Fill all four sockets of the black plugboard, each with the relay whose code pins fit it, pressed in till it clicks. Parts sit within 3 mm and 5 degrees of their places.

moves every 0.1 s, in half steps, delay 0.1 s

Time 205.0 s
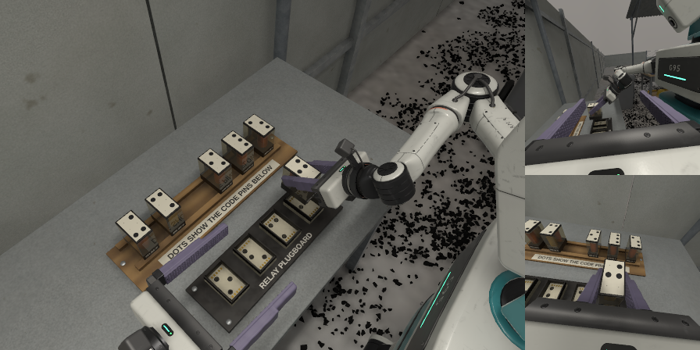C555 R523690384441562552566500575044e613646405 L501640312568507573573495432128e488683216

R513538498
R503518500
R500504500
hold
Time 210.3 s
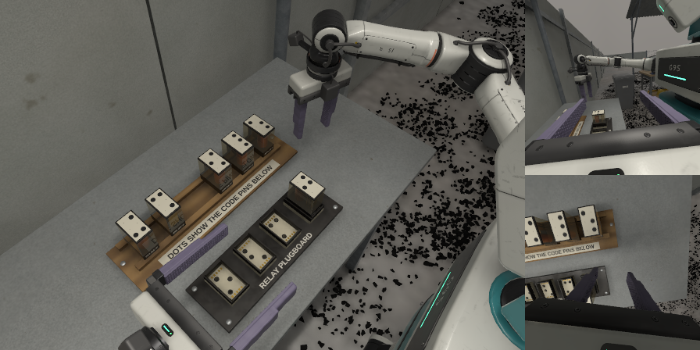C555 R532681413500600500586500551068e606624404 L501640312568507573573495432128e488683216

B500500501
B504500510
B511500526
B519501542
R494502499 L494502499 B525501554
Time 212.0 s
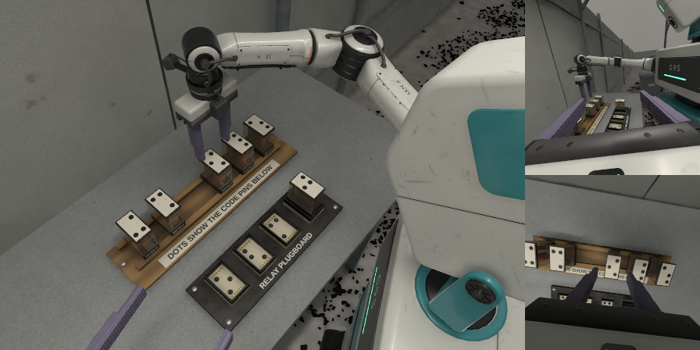C555 R474681397500600500566500575068e547625412 L476640291543507590590495458128e494683196

R500518500
R500540500
R500562503
R501572504
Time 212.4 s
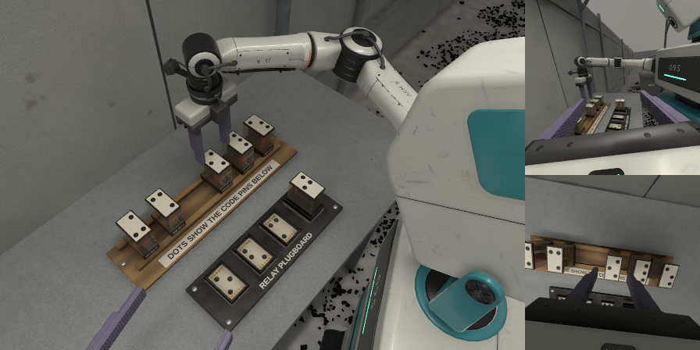C555 R474687397500600500566500575068e547628412 L476640291543507590590495458128e494683196

R501570502
R500560500
R500542500
R500526500
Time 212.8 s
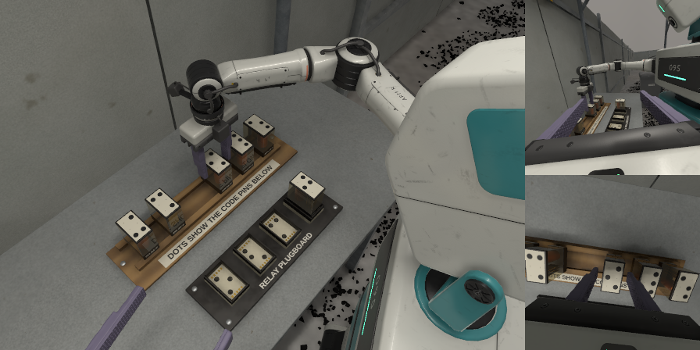C555 R474700397500600500566500575068e548632413 L476640291543507590590495458128e494683196

R500512500
hold
hold
R500500500500500500466
hold
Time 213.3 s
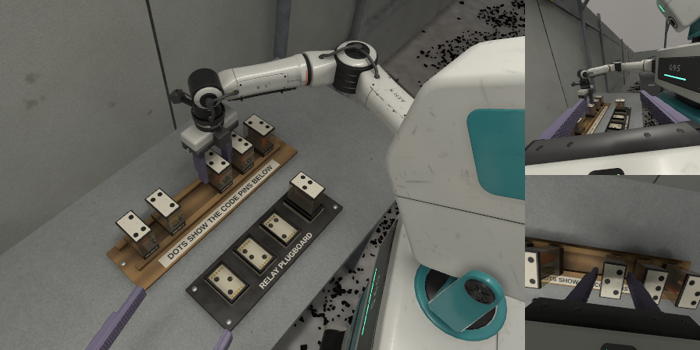C555 R474704397500600500566500575068e548634413 L476640291543507590590495458128e494683196

hold
hold
hold
hold
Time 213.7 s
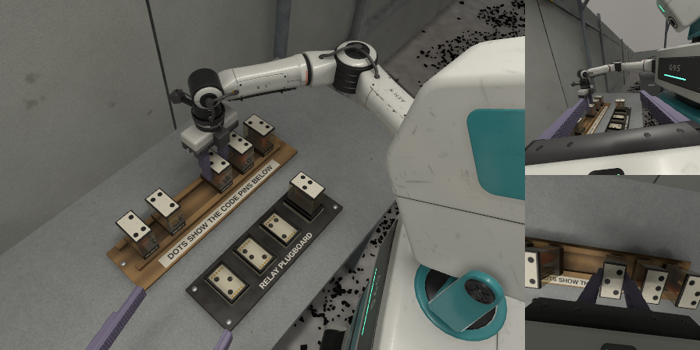C555 R474704397500600500566500575044e548634413 L476640291543507590590495458128e494683196

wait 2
R500482500
R499460496500496500500
R500440480500472500500
R505434462500446500500
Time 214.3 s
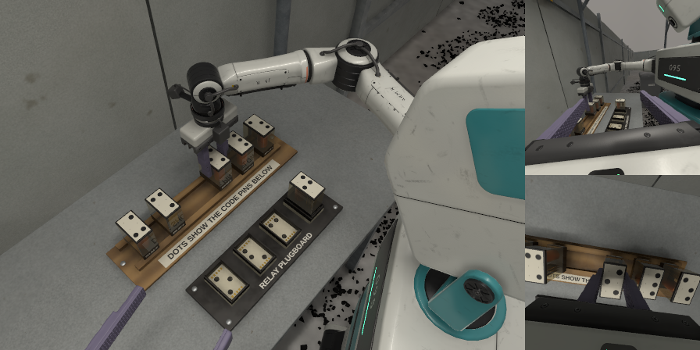C555 R474696395500600500559500581043e547631412 L476640291543507590590495458128e494683196

R510446446500428500500
R510466436500418500500
R509480434500414500500e490486493
R510486436500414500500
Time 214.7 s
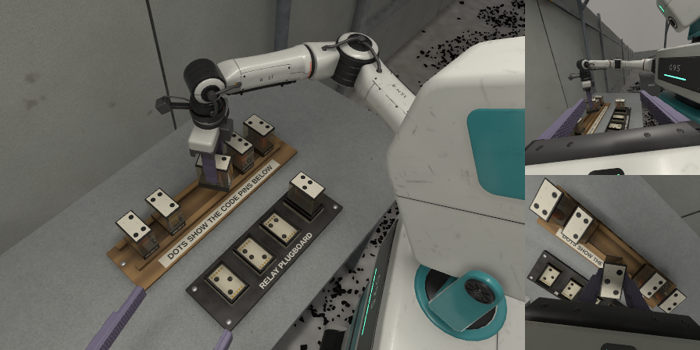C555 R476688382500600501502499600043e546628411 L476640291543507590590495458128e493684196

R512490437499414498500
R510492439499414498500
R508494440499414498500
R508494443500414500500
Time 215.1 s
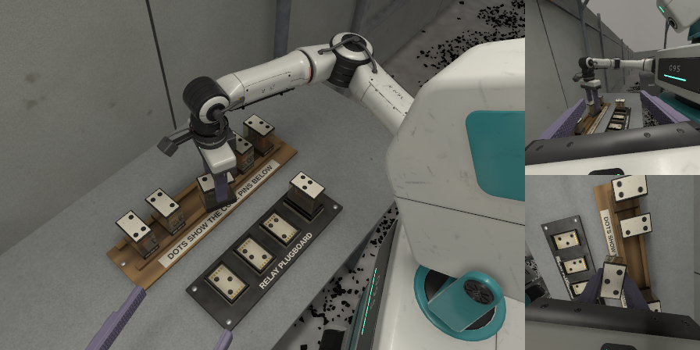C555 R479686370500600501447500585043e543627409 L476640291543507590590495458128e493684196

R510496441498414501500
R510498441497414500500
R508500440499414498500e474498481
R508500440500414500500e472496478
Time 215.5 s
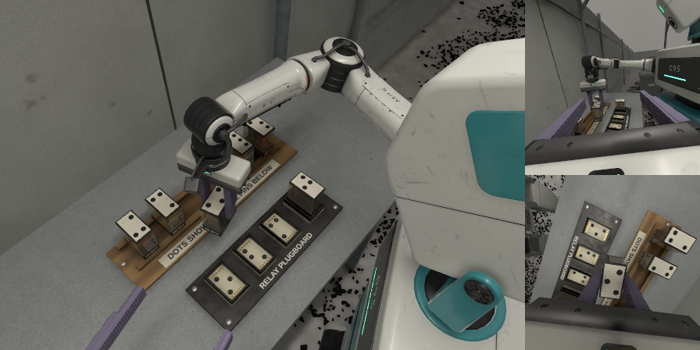C555 R481686355500600500404500526043e536627405 L476640291543507590590495458128e493683196

R510500439500414500500e471500477
R510502436500414500500e469504473
R510506431500414500500e466504470
R511512430500416500500e467502467
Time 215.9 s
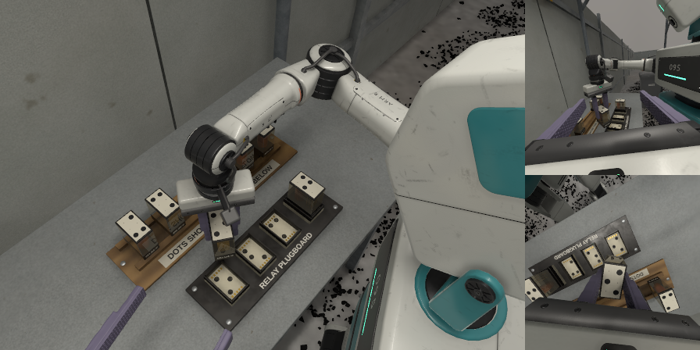C555 R483687341500600500408500461043e530628399 L476640291543507590590495458128e494683196

R510522436500426500500
R509532447499440498500
R504532468497466500500
R501530487498488501500
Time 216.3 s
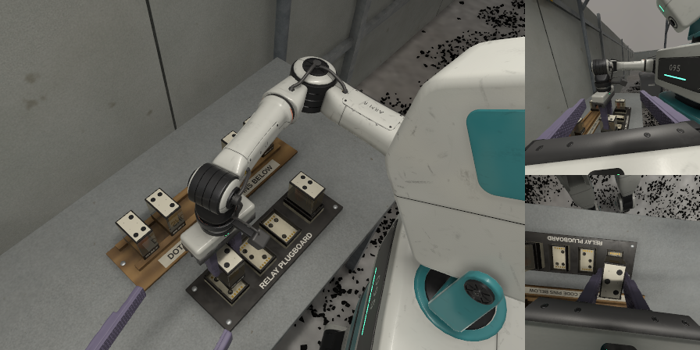C555 R485692330500600500432500426043e525630394 L476640291543507590590495458128e494683196

R500516497
hold
R500498500
hold
R501500502
R500508500
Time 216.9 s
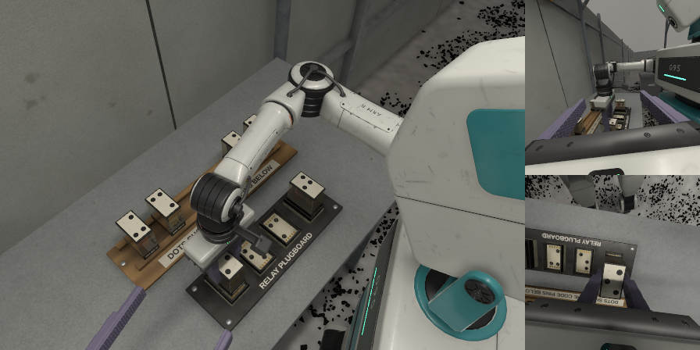C555 R485696329500600500434500425043e524632394 L476640291543507590590495458128e494683196

R500516500
R500520500
R500522500
R500524500
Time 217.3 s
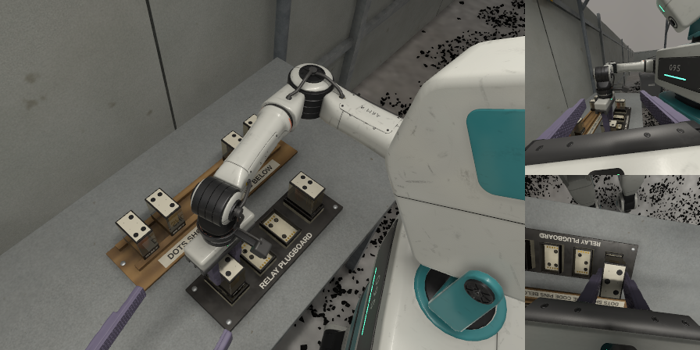C555 R485699329500600500434500425043e524634394 L476640291543507590590495458128e494683196

R500522500
R500526500
R500534500
R500540500
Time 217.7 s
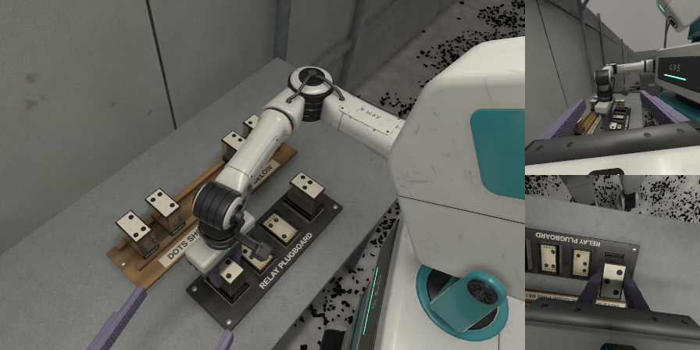C555 R485702329499600500434500425043e524635394 L477640291543507590590495458128e494683196

R500546500
R500540500
R500538500
R500526500
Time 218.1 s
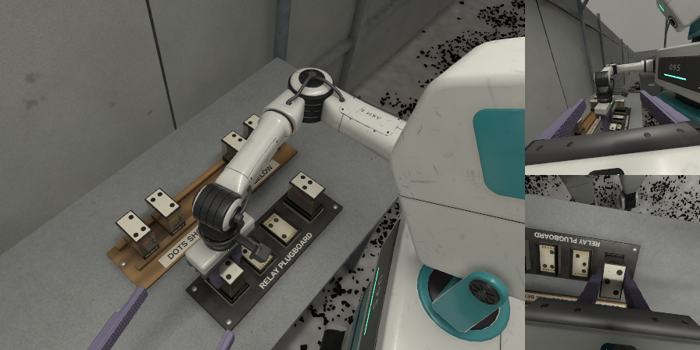C555 R485703329500600500434500425044e524636394 L477640291543507590590495458128e494683196

R500514500
R500504500
R500498500
R500496500
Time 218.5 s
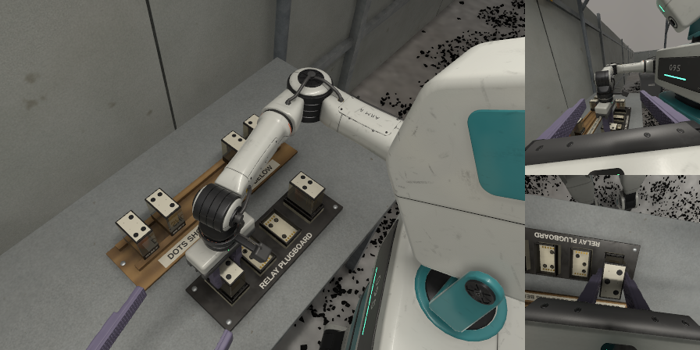C555 R485703329500600500434500425043e524636394 L476640291543507590590495458128e494684196

hold
hold
R500500500502500499524
R500502500
hold
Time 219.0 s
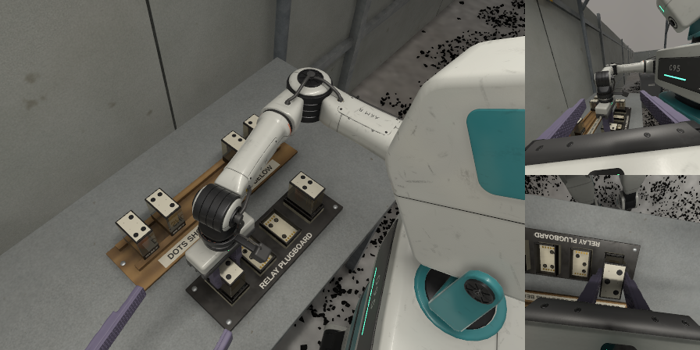C555 R485703330500600500434500425058e524636394 L476640291543507590590495458128e494683196

hold
R502500499500500500500
hold
R500500500
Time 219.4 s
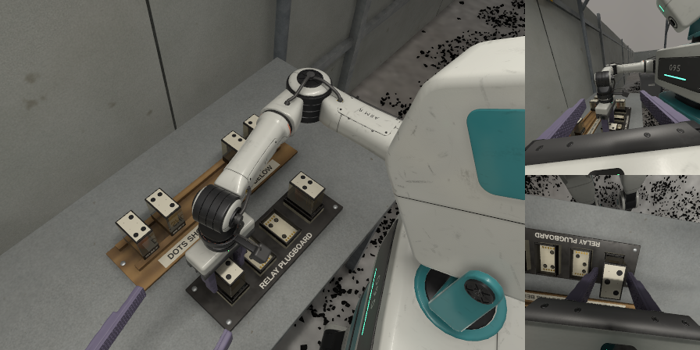C555 R485703329500600500434500425067e524636393 L476640291543507590590495458128e494683196

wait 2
R500482500
R498460501
R492436503
R481422508
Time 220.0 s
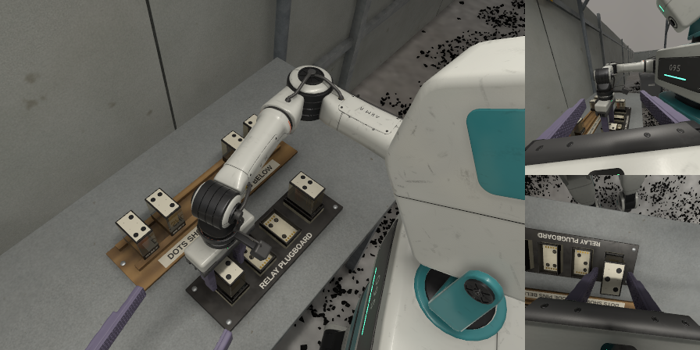C555 R485698330500600500434500425067e524634393 L476640291543507590590495458128e494683196

R457430519
R432448532
R416468538
R409484541
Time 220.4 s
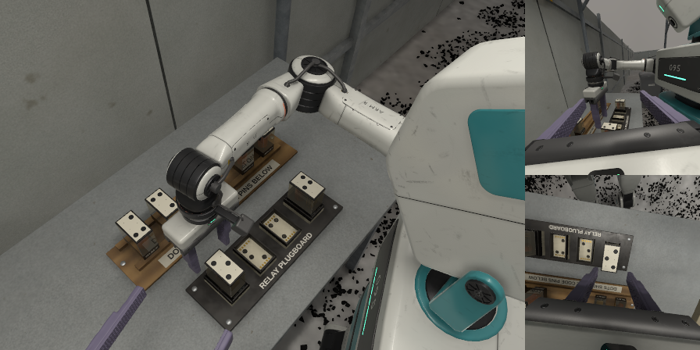C555 R475684334500600500434500425067e522627391 L476640291543507590590495458128e494683196

R407496542
R407502542
R406506543
R406510541
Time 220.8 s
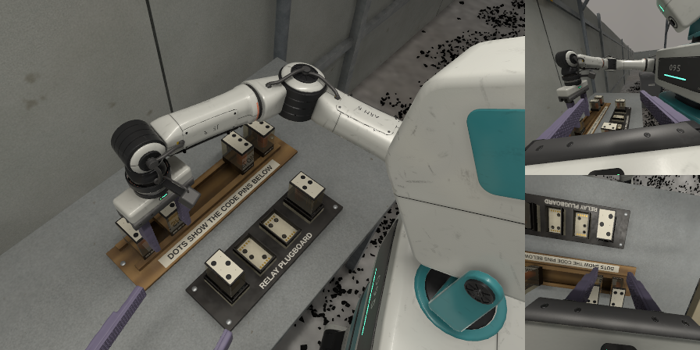C555 R455682343501600500434500425067e517625383 L476640291543507590590495458128e494683196

R415520536
R431526530
R456528522
R478528511
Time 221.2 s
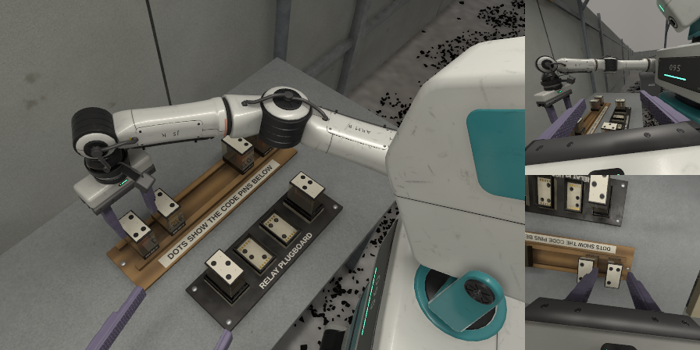C555 R436686351501600499434500425067e509627365 L476640291543507590590495458128e494683196

R491518504
hold
hold
hold
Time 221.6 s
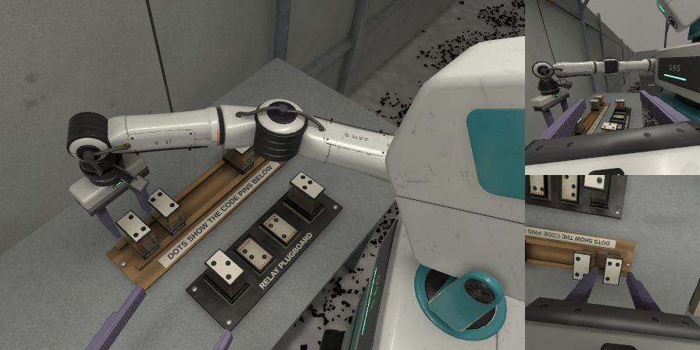C555 R435688352500600500434500425067e509628364 L476640291543507590590495458128e494683196

R498520501
R497542502
R497556502
R498560501498500501500
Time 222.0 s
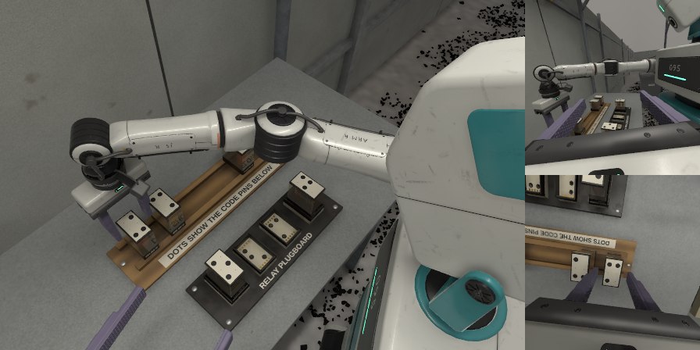C555 R435693352500600500434500425067e509630364 L476640291543507590590495458128e494683196

R500548500
R501530502
R500514500
hold
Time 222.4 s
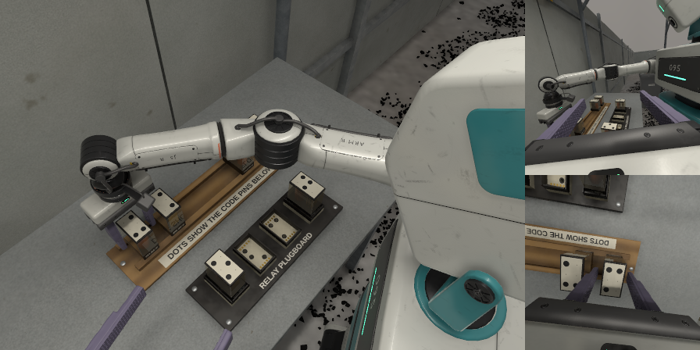C555 R434704352500600500434499425067e509636365 L476640291543507590590495458128e494683196

hold
R500500497500500500466
hold
R500500500
hold
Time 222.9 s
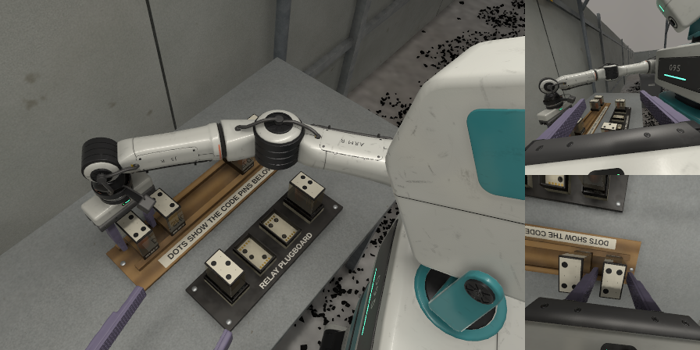C555 R434704352500600500434499425067e509636365 L476640291543507590590495458128e494683196

hold
hold
hold
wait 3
R500480500
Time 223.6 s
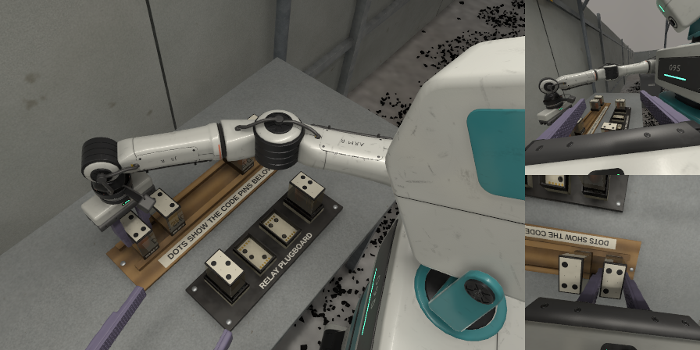C555 R434704352500600500434499425044e509636365 L476640291543507590590495458128e494683196

R500456500500504500500
R503428500500524500500
R507410500500546500500
R517404503500562500500
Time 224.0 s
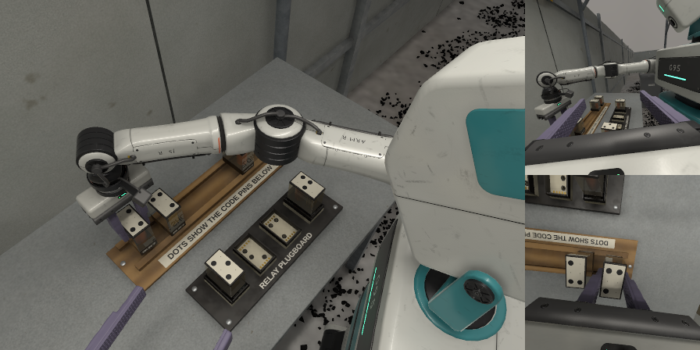C555 R435693352500600500425500434044e509629366 L476640291543507590590495458128e494683196

R531412505500570500500
R550432508500576500500
R567452508499580498500
R577474511499582498500
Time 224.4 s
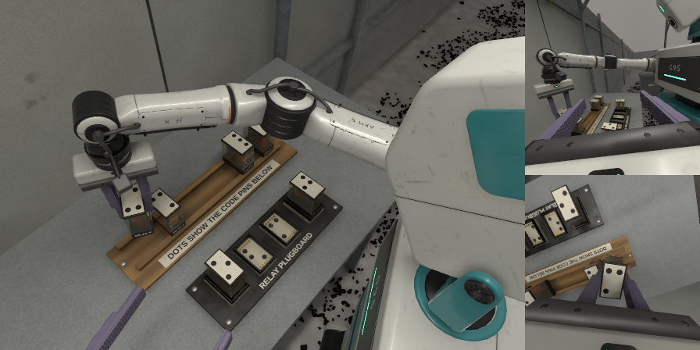C555 R443676353499600501402499483044e515621379 L476640291543507590590495458128e494683196

R580488512499582498500
R580500509499582498500
R579504510499582498500
R579510510499584498500e551500557
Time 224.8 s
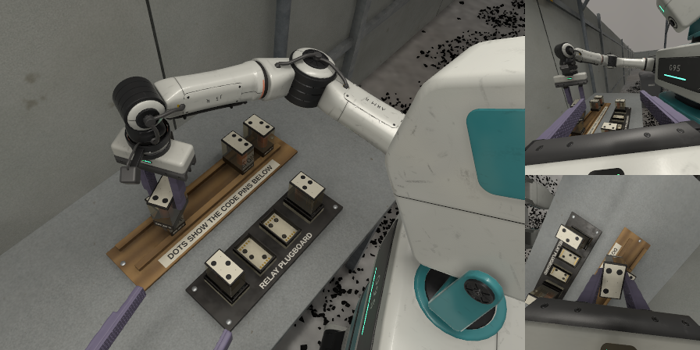C555 R458673355499600501407499536044e523621391 L476640291543507590590495458128e494683196

R577512508497584500500
R576514509499582498500
R576516509499582498500
R577520508499584498500
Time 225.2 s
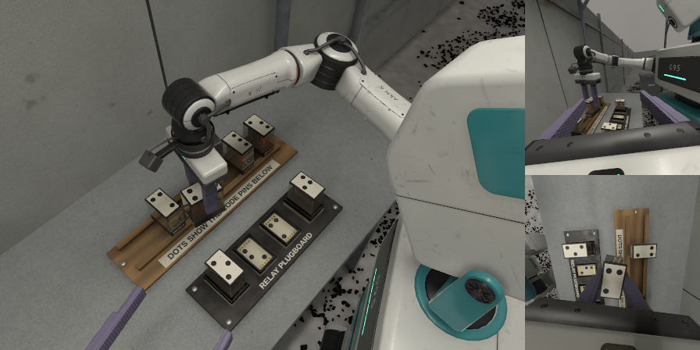C555 R476676358499600500446499584044e534622403 L476640291543507590590495458128e494683196

R579522510499584498500
R580524512499582498500
R581526510499580498500
R584530511499576498500e568506533
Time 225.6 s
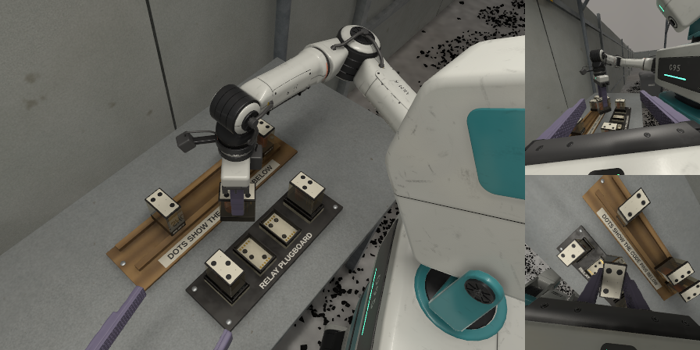C555 R493680360499600500506500600044e547624412 L476640291543507590590495458128e494683196

R584534511499572498500
R570542509499562498500
R555546507500548497500
R532540504500526497500
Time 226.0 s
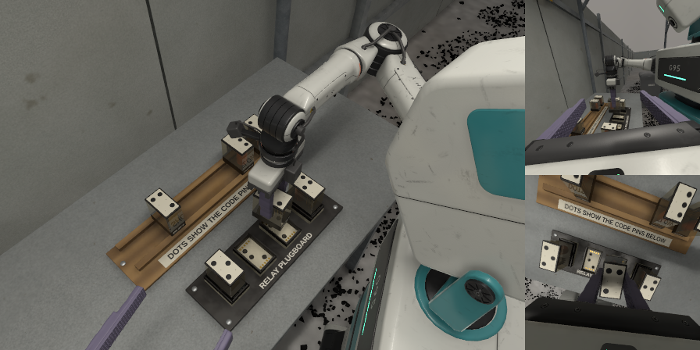C555 R510689362499600500557501582044e562627418 L476640291543507590590495458128e494683196

R511530502500508500500
R501516502
R500504500
hold
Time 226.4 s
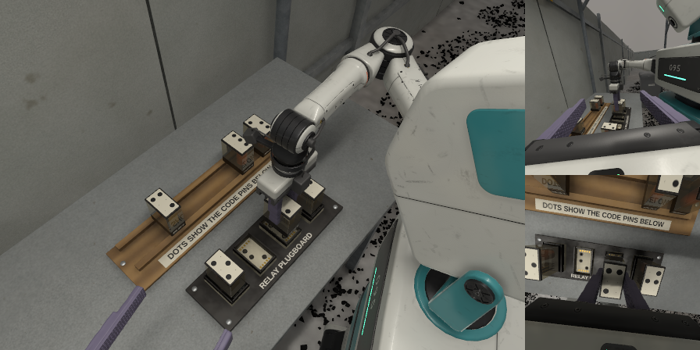C555 R515696363500600500566500575044e565630419 L476640291543507590590495458128e494683196

hold
R499508498
R499516498
R500520500
R500520500
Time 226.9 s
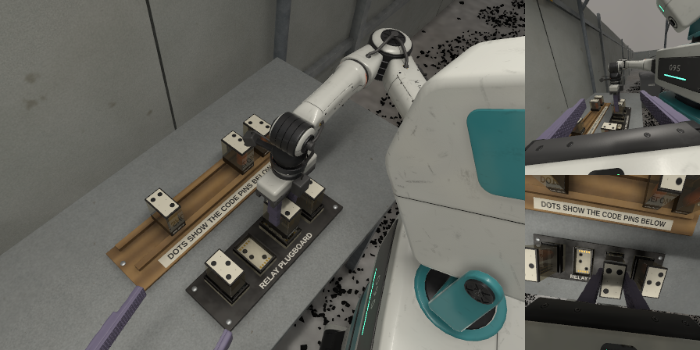C555 R514698363500600500566500575044e565631419 L476640291543507590590495458128e494683196

R500522500
R500524500
R499526498
R499530498
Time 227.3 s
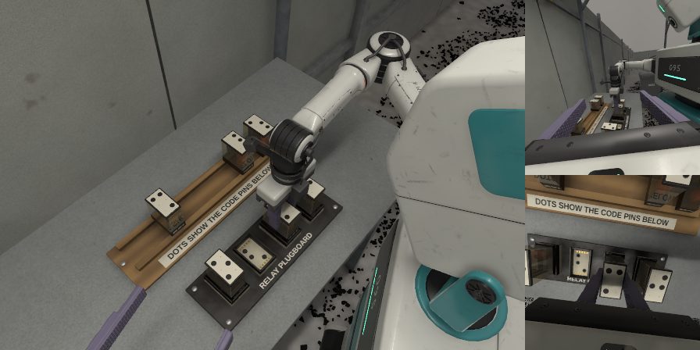C555 R515702363500600500566500575044e564633419 L476640291543507590590495458128e494683196

R499534498
R499538498
R499540498500500500500
R499538498
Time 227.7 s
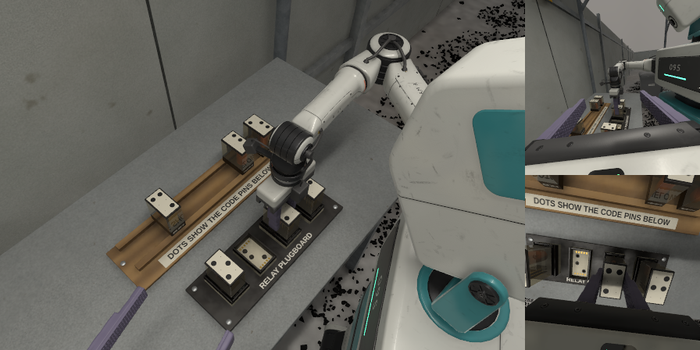C555 R515703363500600500566500575044e565633419 L477640291543507590590495458128e494683196

R499526498
R499514498
R499504498
R499498498
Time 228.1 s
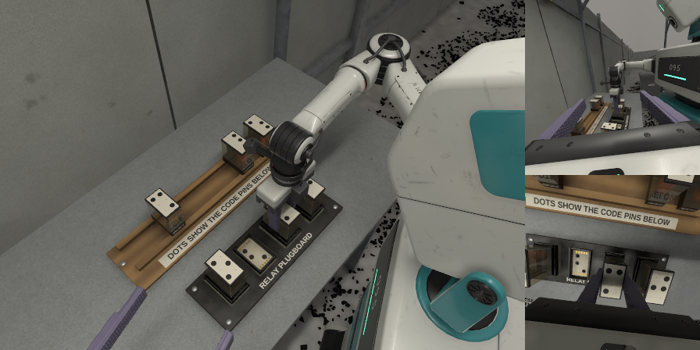C555 R515703363500600500566500575043e565633419 L476640291543507590590495458128e494684196

R499496498
hold
hold
R499500498500500500524e496494498
R499502498e496494498
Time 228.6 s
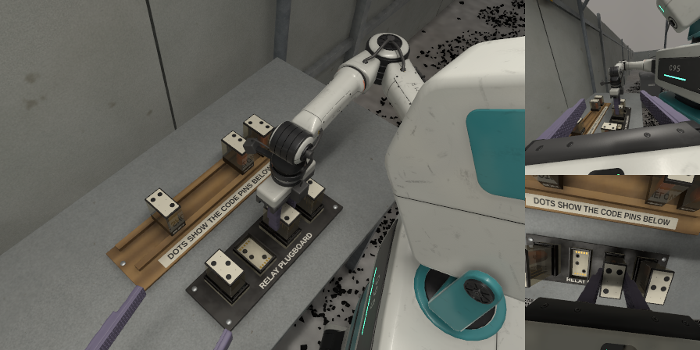C555 R515703363500600500566500575043e565633419 L476640291543507590590495458128e493683196

Re500496500
hold
hold
hold
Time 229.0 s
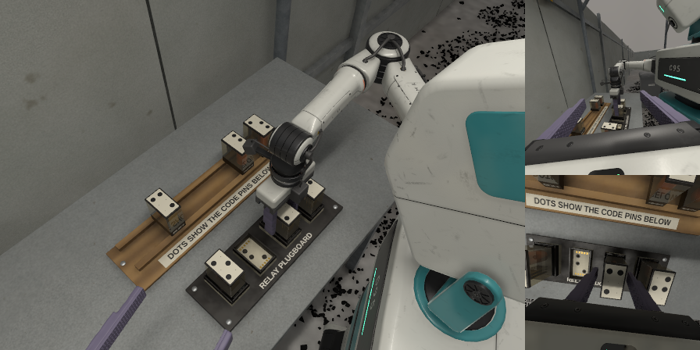C555 R514703363500600500566500575067e564632419 L476640291543507590590495458128e493684196

hold
hold
R500482500
R500462503
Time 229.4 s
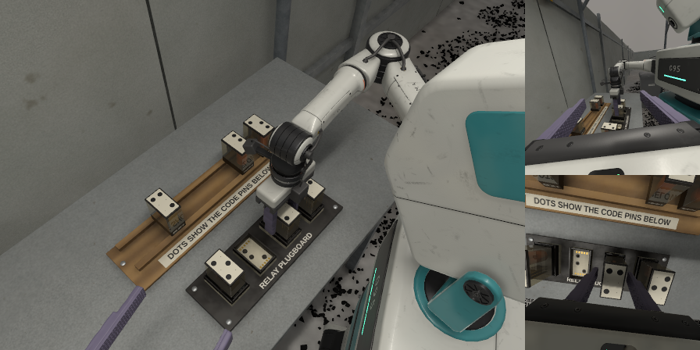C555 R515703363500600500566500575067e564632419 L476640291543507590590495458128e493684196

R497438510
R495422521
R489430547
R485450575
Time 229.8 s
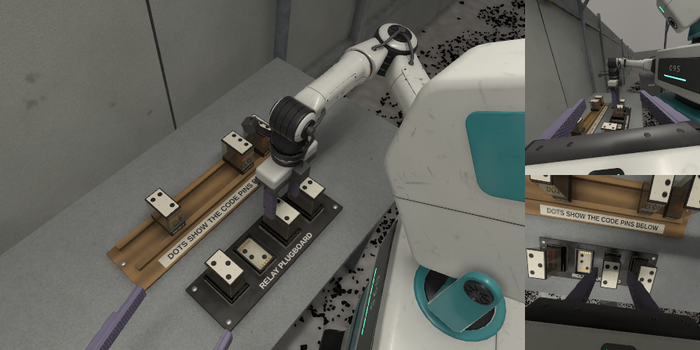C555 R513687368500600500566500575067e568627420 L476640291543507590590495458128e493684196

R481470590
R480482596
R480492598
R480498598e521498502
